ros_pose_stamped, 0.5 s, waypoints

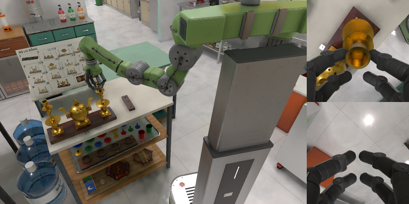R 388 -465 206, 22 -10 -97, 42 91 0, 3, tips 19 -10 146, 18 10 146, -18 10 147, -18 -10 147. L 406 613 252, 0 0 -100, -55 -83 0, 27, tips 18 21 147, 18 -22 147, -18 -16 146, -18 16 146. Base. Camera -648 470 901, 78 -14 -61, -20 -98 -3
right_pose: {position: {x: 0.3875, y: -0.4646, z: 0.2056}, orientation: {x: 0.213, y: 0.969, z: -0.026, w: 0.120}}
right_gripper: {position: 0.0035}
right_thumb: {thumb_x: 0.0189, thumb_y: -0.0100, thumb_z: 0.1465}
right_index: {index_x: 0.0184, index_y: 0.0095, index_z: 0.1462}
right_middle: {middle_x: -0.0184, middle_y: 0.0101, middle_z: 0.1466}
right_ring: {ring_x: -0.0184, ring_y: -0.0100, ring_z: 0.1465}
left_pose: {position: {x: 0.4056, y: 0.6129, z: 0.2525}, orientation: {x: -0.958, y: 0.288, z: 0.001, w: 0.000}}
left_gripper: {position: 0.0266}
left_thumb: {thumb_x: 0.0180, thumb_y: 0.0211, thumb_z: 0.1468}
left_index: {index_x: 0.0184, index_y: -0.0215, index_z: 0.1467}
left_middle: {middle_x: -0.0184, middle_y: -0.0163, middle_z: 0.1458}
left_ring: {ring_x: -0.0184, ring_y: 0.0158, ring_z: 0.1458}
base: {forward: 0.0000, left: 0.0000, turn_left: 0.000}

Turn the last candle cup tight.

right_pose: {position: {x: 0.3876, y: -0.4645, z: 0.2057}, orientation: {x: 0.213, y: 0.969, z: -0.026, w: 0.120}}
right_gripper: {position: 0.0036}
right_thumb: {thumb_x: 0.0189, thumb_y: -0.0102, thumb_z: 0.1466}
right_index: {index_x: 0.0184, index_y: 0.0097, index_z: 0.1463}
right_middle: {middle_x: -0.0184, middle_y: 0.0101, middle_z: 0.1463}
right_ring: {ring_x: -0.0184, ring_y: -0.0103, ring_z: 0.1466}
left_pose: {position: {x: 0.4103, y: 0.6177, z: 0.2518}, orientation: {x: -0.885, y: 0.466, z: 0.002, w: 0.000}}
left_gripper: {position: 0.0093}
left_thumb: {thumb_x: 0.0181, thumb_y: 0.0119, thumb_z: 0.1435}
left_index: {index_x: 0.0184, index_y: -0.0074, index_z: 0.1419}
left_middle: {middle_x: -0.0184, middle_y: -0.0052, middle_z: 0.1415}
left_ring: {ring_x: -0.0184, ring_y: 0.0041, ring_z: 0.1417}
base: {forward: 0.0000, left: -0.0001, turn_left: 0.000}
